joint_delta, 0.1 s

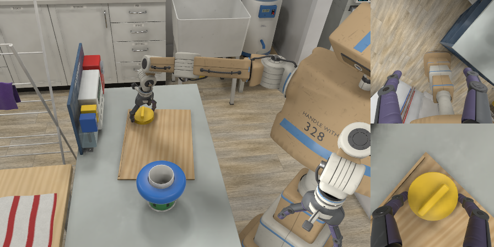R joints 91 53 125 53 49 17 -19, 192 -781 907, -2 -20 -98, -99 10 0, 98, tips 0 -56 146, 0 59 147. L joints 133 -3 -120 80 -66 48 -98, 402 77 1170, 0 0 -100, 0 -100 0, 126, tips 0 75 146, 0 -74 147. Torso joints 587. Base. Camera 933 108 1911, -56 -48 -68, -67 74 4

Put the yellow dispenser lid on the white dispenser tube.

R500500500500500500500482t500521501i500463499
